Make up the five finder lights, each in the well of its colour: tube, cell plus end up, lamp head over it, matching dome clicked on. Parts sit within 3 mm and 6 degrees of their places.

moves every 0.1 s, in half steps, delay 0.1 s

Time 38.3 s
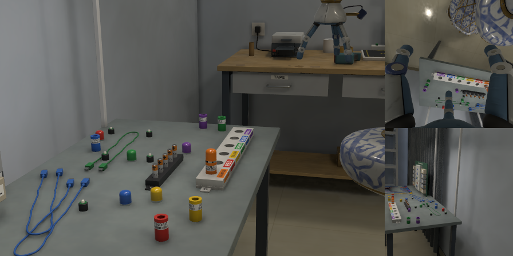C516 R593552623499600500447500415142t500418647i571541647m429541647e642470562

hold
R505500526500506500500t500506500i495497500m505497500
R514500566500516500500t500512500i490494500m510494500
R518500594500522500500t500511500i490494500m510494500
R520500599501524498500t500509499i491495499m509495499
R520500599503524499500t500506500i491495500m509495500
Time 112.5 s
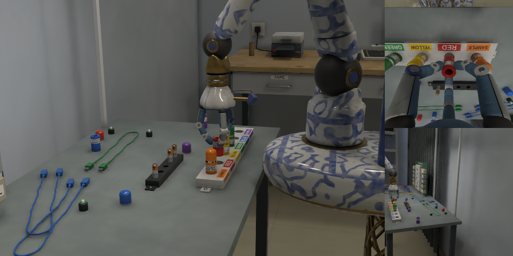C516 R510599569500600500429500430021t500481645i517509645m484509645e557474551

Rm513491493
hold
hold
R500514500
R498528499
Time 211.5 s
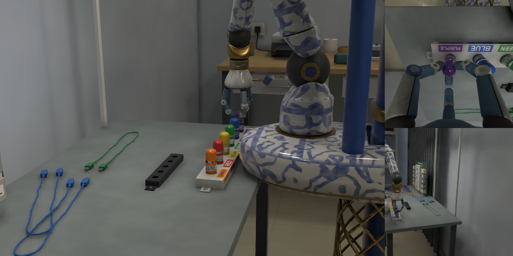C516 R529601642500600500429500430021t500481646i517510645m485509645e540476592

R500512500t500527484i467481474
R500518500t500527484m533481473
R500522500t500528482i465480471m535480470
R502524501t500530480i464479470m535479469
R502524501e477512510
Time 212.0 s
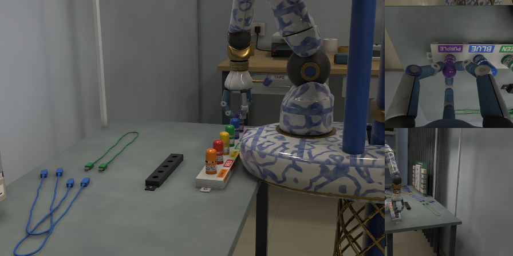C516 R529603642500600500429500430019t500483644i516510644m486509644e539476593

R500520500t500529481m535479470
R500504500
R500486500
R500484500
R500488500
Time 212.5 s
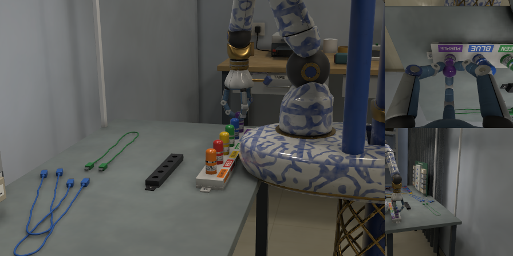C516 R529601642500600500429500430020t500483644i516510644m486509644e540476592

R500494500
hold
hold
hold
hold
R500508500t500516492i479488488m520488488
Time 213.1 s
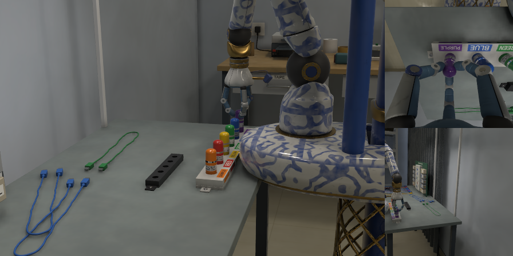C516 R529600642500600500429500430020t500483644i516510644m486509644e541476591

R500518500t500500501i499500500m501500500
Rt500499500i501500500m499500500
Rt500499499m499501499
R500504500t500498499i501500500m499500500
Rt500498500i501501500m499501500
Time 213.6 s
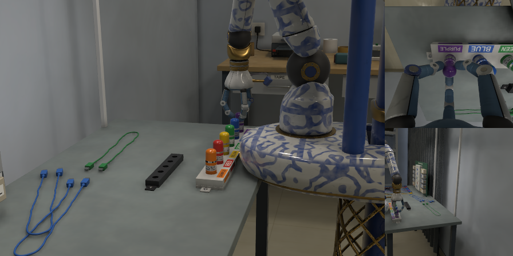C516 R529602642500600500429500430025t500480645i518512645m483511644e539476592

Rt500489501i509505501m490505501
Rt500483501i517509501m484509501
Rt500485501i514507501m486507501
R500496500t500491501i508504501m491505501
R500478500
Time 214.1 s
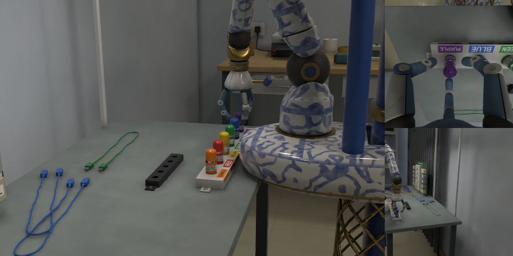C516 R529602642500600500429500430057t500463646i533519646m469518646e539477592

R500458500m498501501
R500436500
R500418500
R506406496498500499500
R516410493e687498533
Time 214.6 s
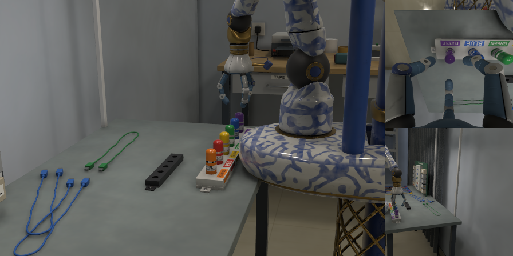C516 R529587642500600500429500430062t500461646i534520647m466520647e554472588

R528448494e635510525
R533488494e567508506
R520506493500500500500e524502499
Re505500498
hold
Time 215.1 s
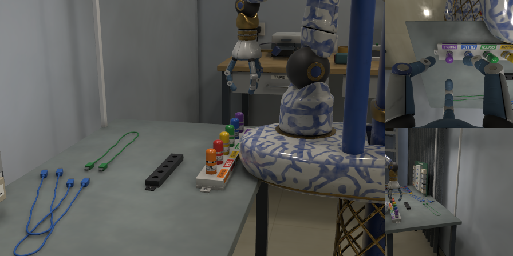C516 R535579640499600500429500430062t500461646i534520647m466520647e584472592

hold
hold
hold
hold
hold
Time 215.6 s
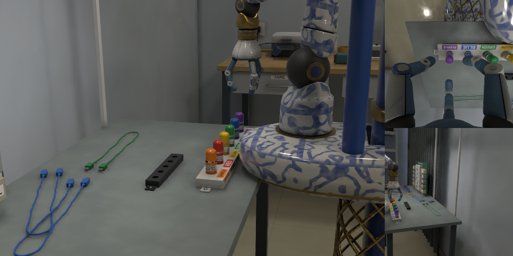C516 R535579640500600500429500430062t500461646i534520647m466520647e584472592

hold
hold
hold
hold
hold
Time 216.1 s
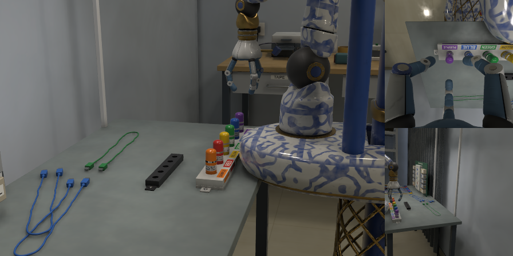C516 R535579640500600500429500430062t500461646i534520647m466520647e584472592

done
